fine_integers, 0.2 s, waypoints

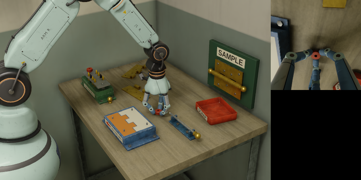R 461 -71 17, 0 0 -100, 94 -33 0, 21, tips 0 -19 146, 16 9 147, -16 9 146. Base. Camera -117 -1009 728, 40 78 -49, 87 -49 -6
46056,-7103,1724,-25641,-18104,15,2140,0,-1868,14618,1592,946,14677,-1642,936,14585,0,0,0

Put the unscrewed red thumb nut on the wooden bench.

46052,-7100,1656,-25637,-18103,24,1925,0,-1975,14624,1693,933,14672,-1739,936,14585,-15,-25,2
